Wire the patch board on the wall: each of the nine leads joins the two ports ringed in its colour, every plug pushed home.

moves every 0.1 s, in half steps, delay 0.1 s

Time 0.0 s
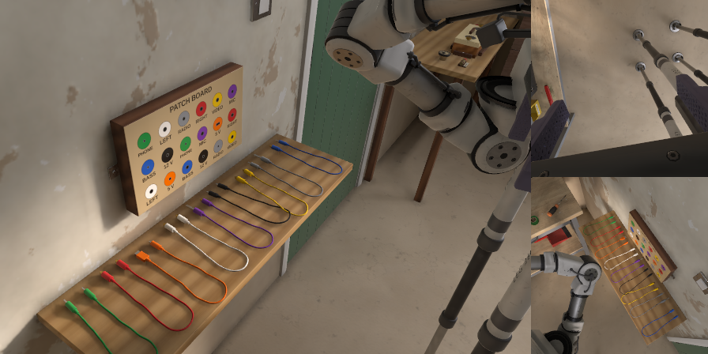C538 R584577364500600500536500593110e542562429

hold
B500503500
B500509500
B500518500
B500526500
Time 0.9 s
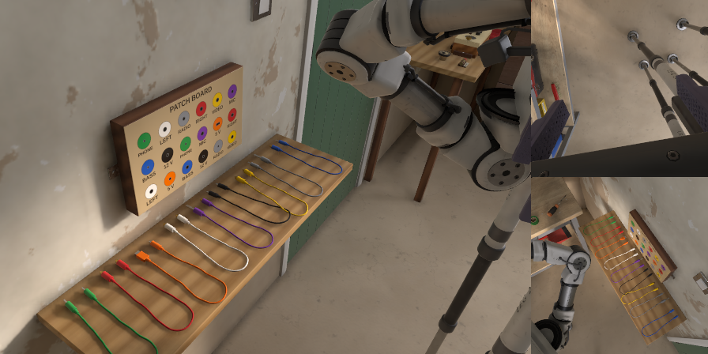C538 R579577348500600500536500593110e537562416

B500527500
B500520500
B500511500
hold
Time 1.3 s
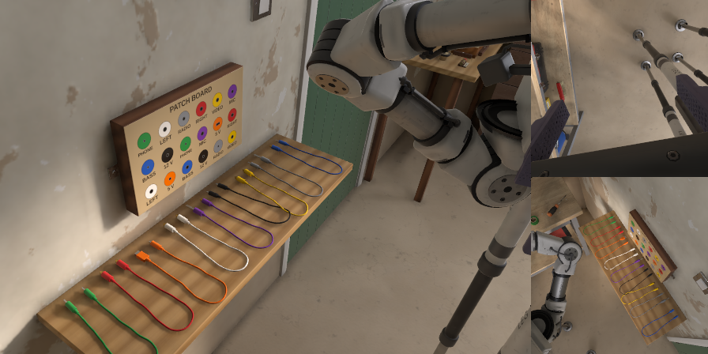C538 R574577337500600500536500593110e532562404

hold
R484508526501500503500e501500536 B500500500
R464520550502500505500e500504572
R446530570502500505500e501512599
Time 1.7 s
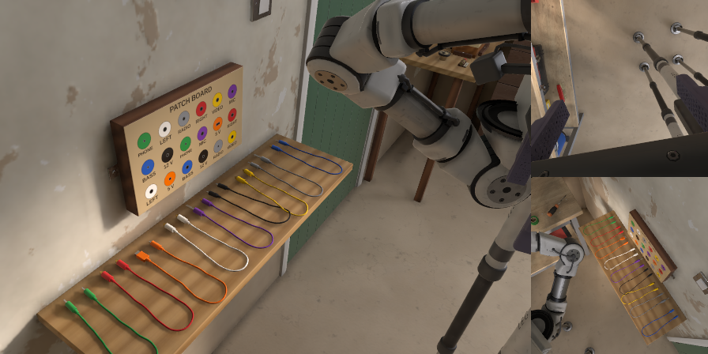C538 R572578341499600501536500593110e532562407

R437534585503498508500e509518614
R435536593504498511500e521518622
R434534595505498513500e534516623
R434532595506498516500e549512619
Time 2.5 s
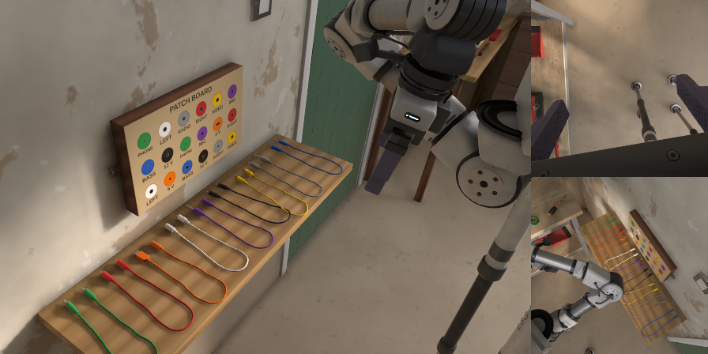C538 R544592381478597507533500594110e546570456

R434514602510500522500e612498591
R434514602509498524500e622496580
R434512602509498524500e617504567
R434510602509498524500e591526555
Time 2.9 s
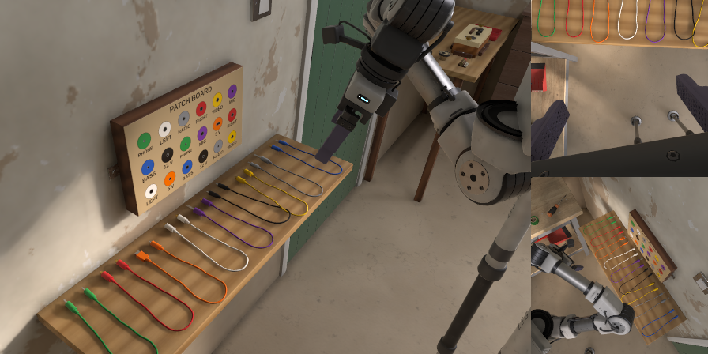C538 R529595403462592513532500595110e568571476

R434510602507500523500e580536546
R434510602507500523500e579534539
R437508599507498523500
R449504582507498519500
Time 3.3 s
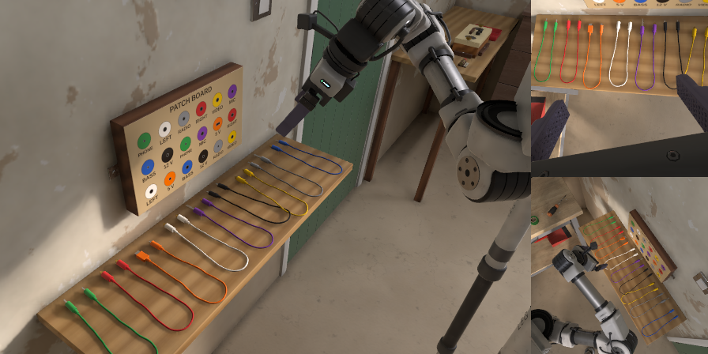C538 R515597425448583518532500595110e587578487

R461504561505500513500
R479502532503500508500
hold
R498500499
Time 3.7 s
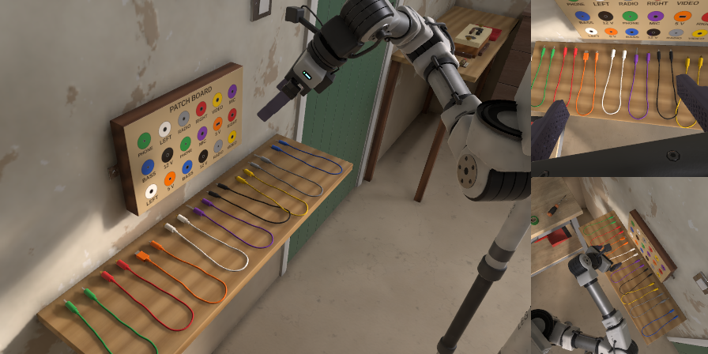C538 R508598436441578520531500595110e594586491

hold
hold
hold
R499524517499504502460
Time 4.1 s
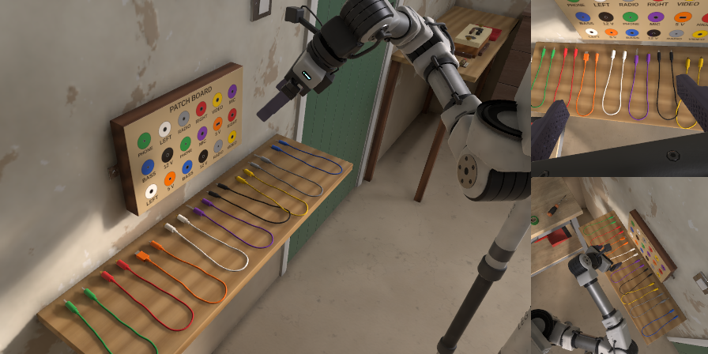C538 R508598436441578520531500595110e594586491

R496552538501508503460
R496574557501510503460
R496588566501512503500
R496594571501512503460
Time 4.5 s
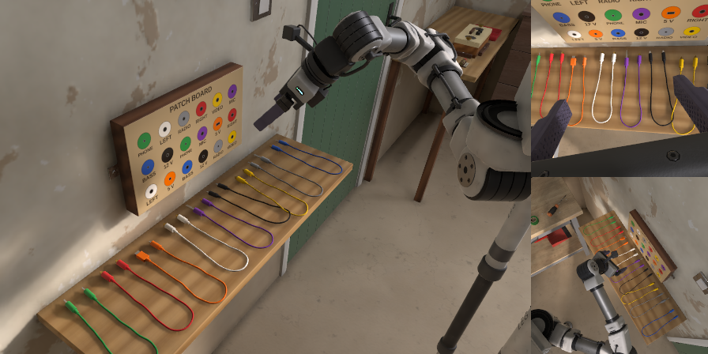C538 R507610446441577524537500593097e599593493

R495594573503512503460e546572510
R495594573503512503460
R496596571501514503467
R498594572501514503500
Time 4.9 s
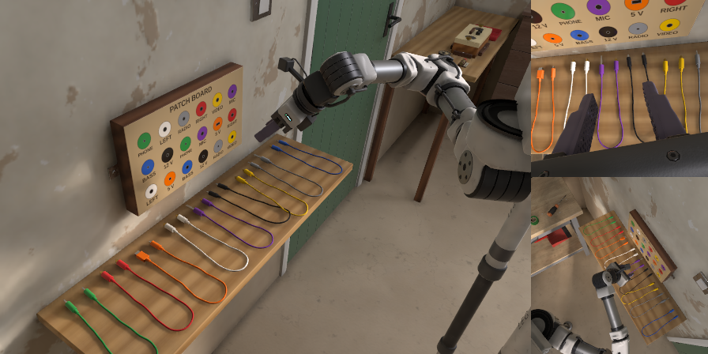C538 R506631461441575530546500589040e609608496

R498594572503512503500e540562494
R496594571503512503500e535564492
R495594573503514503500
R495594573503514503500
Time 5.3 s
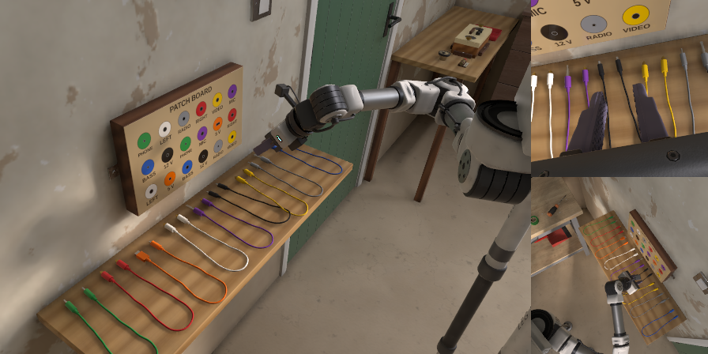C538 R505652477443573537554500584028e618622495

R496594571503514503500
R495594573503514503500e516558485
R494592570501512503500
R496576557502508501500
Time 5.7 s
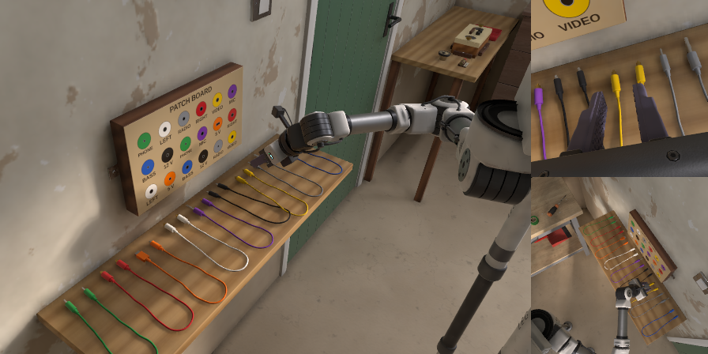C538 R504673493445571544563500578028e623633492

R498556543502506501500
R499530522
R499508506
hold
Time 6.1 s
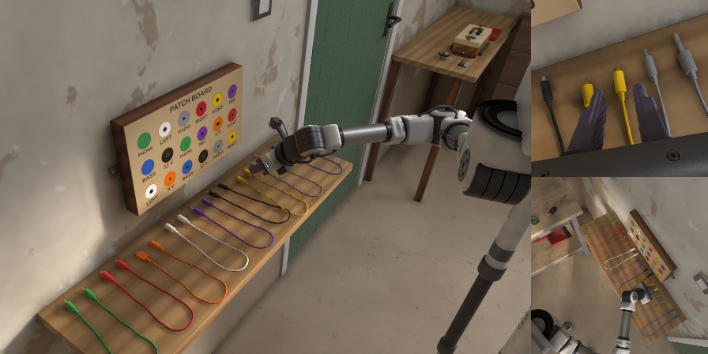C538 R503683501447571546566500575028e623639490

hold
R487516509500502500491
R476532520500504500500
R478534519
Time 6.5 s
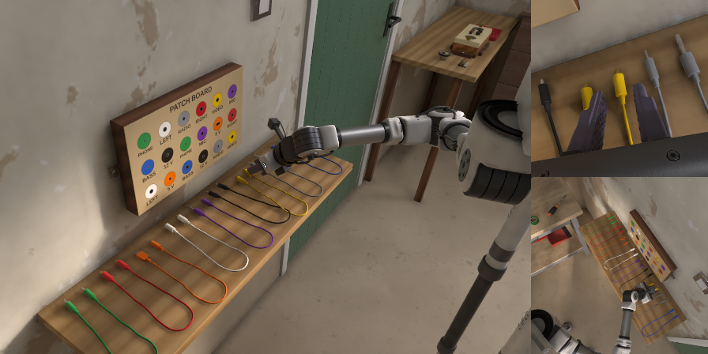C538 R501686502447571547566500575028e622640490

R486528511498502499500
R493514506
hold
R500500500
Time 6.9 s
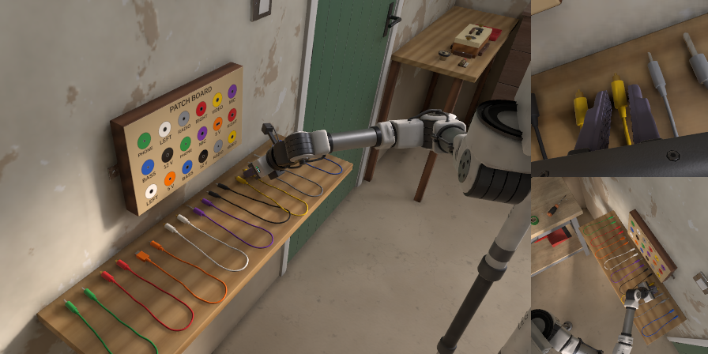C538 R498690505448571547567500574019e618642490

hold
hold
hold
R500500500500500500481
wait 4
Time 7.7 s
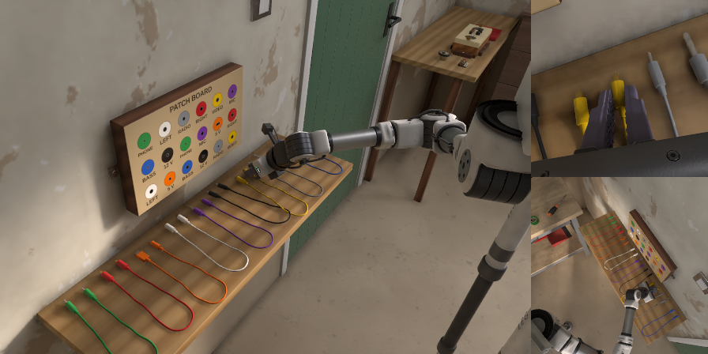C538 R498690505448571547567500574012e618642490

hold
R501494498e501504498
R503486497
R508478493
R512472488
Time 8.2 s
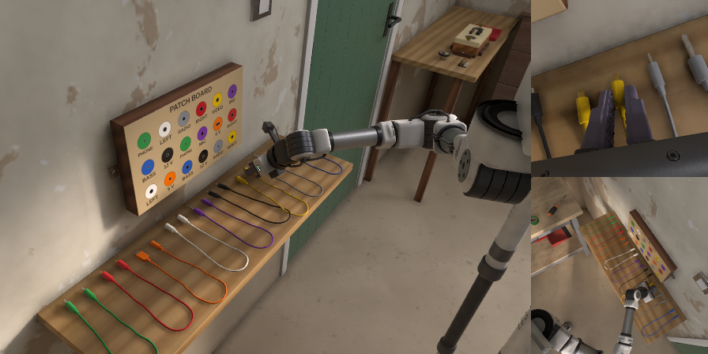C538 R499688504448571547567500574012e619642490

R515472487
R514478489
R508488493
R503496497
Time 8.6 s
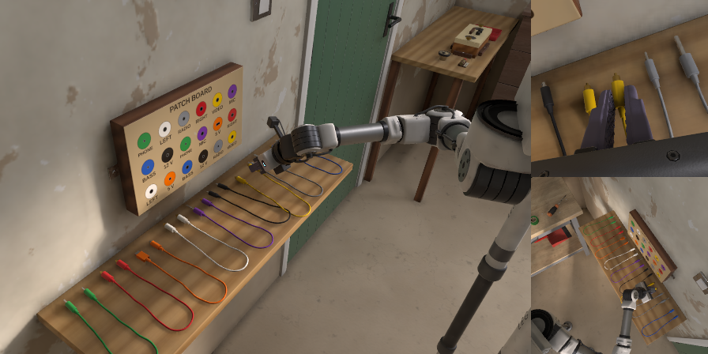C538 R502683501448571547567500574012e621639490

hold
hold
R501478489500498500500
R499452478502494501500e502482505
R497432468502490501500e500472509
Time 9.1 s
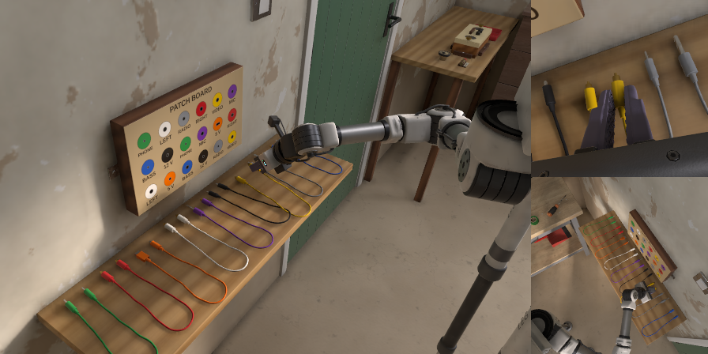C538 R502681500448571547567500574012e622638491

R491422463502486501500e497462512
R484416464502486501500
R480418471501490503500
R471442491501494503500
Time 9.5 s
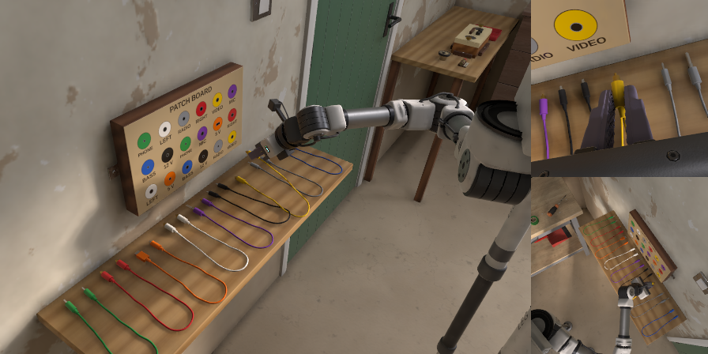C538 R500665493443570543560500580012e620630493

R465468508
R475488511
R491498505
R499500502
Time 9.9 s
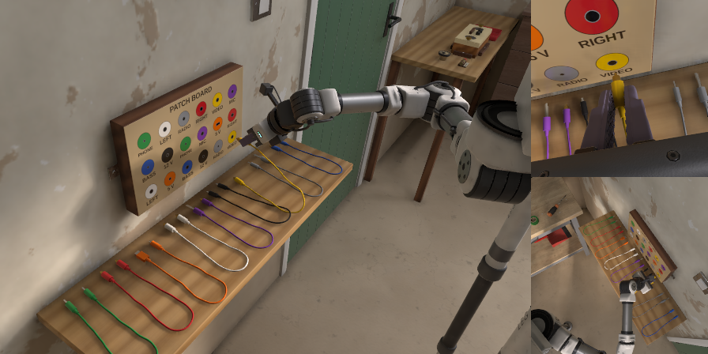C538 R494656492441569541558500582012e615625494

hold
hold
R497500503
R493500506
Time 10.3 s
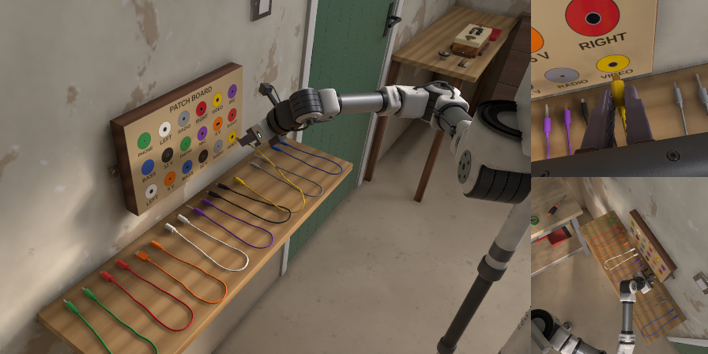C538 R494656493441569542558500582012e615625494

R490500507
R490502507
R490500507
R490500507
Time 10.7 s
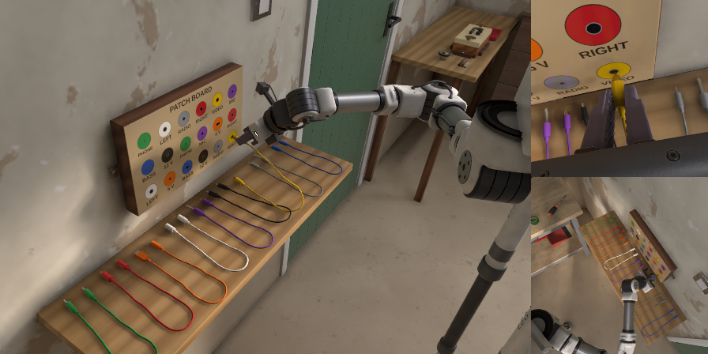C538 R492656494441569542558500582012e613625495

R490500507
R490500507
R491500509
R489500510502500501500e494508499
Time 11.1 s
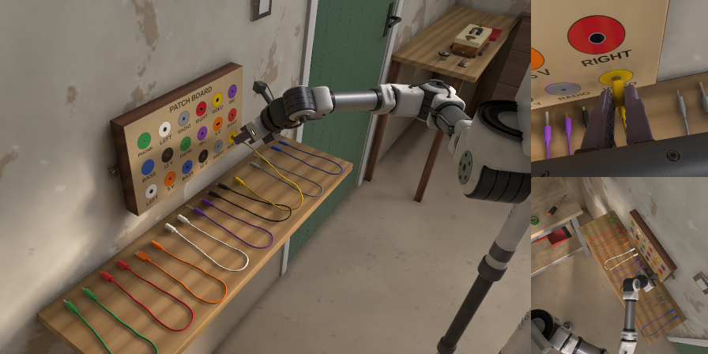C538 R491656495441570541558500582012e612624495

R486500511502500501500
R485500513
R484500515
R481502518
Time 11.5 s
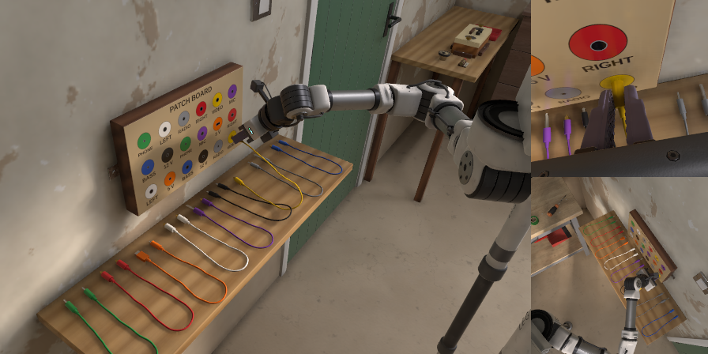C538 R490656495442571541557500582012e610625495

R497504501500500500500
R498502504503500503500
hold
hold
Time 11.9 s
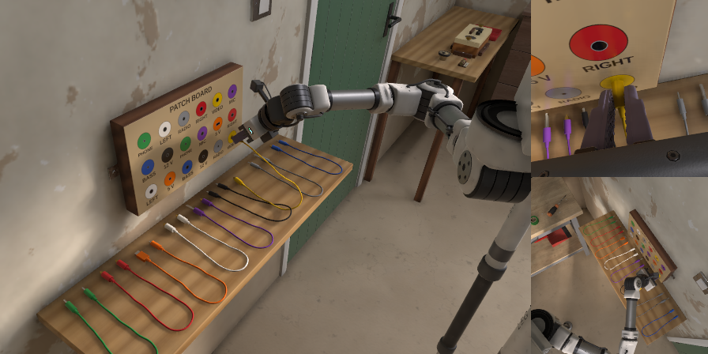C538 R490656495442570541557500582012e611624495

hold
hold
R500500500500500500500
hold
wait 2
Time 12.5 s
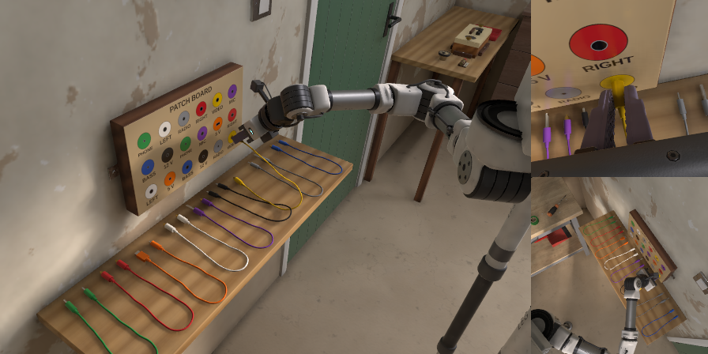C538 R490656495442570541557500582012e611624495

R500500500500500500515
hold
hold
hold
hold
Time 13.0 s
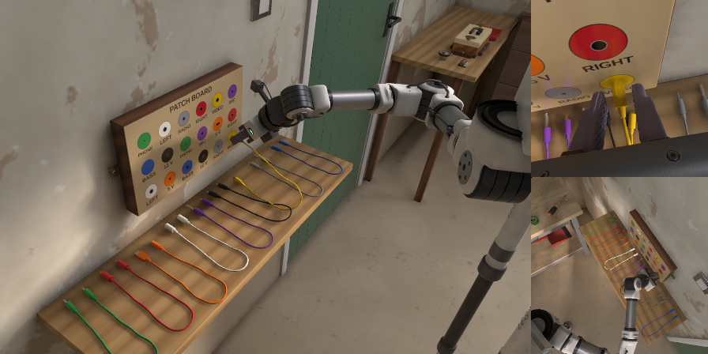C538 R490656495442570541557500582027e611624495

R508492493501500503500
R523480480
R512478459
R485488441500498500500
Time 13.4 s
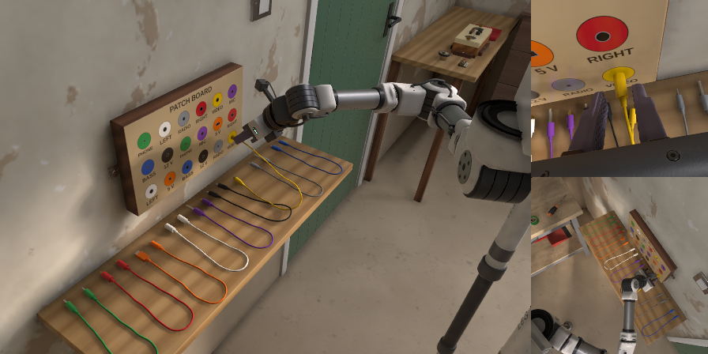C538 R493653492441569541557500582027e613624495

R462518434500494500500
R458550439500492500500e445528495
R460568449498494499500e451542491
R463576456498494499500e455542488
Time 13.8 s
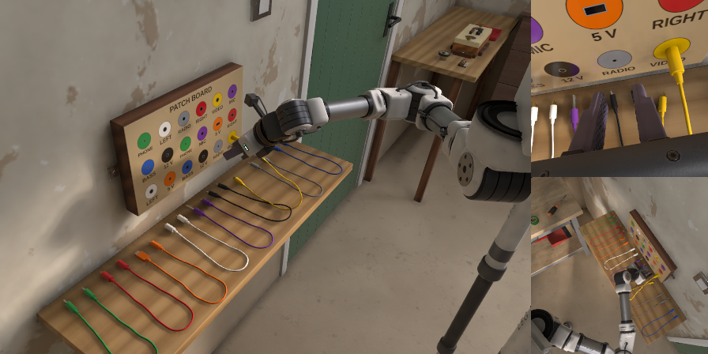C538 R485660479439569539554500584027e604625495

R469584471500494500500e471546487
R480590491500496500500e486546487
R492580507e501538489
R501562516500498500500e514530493
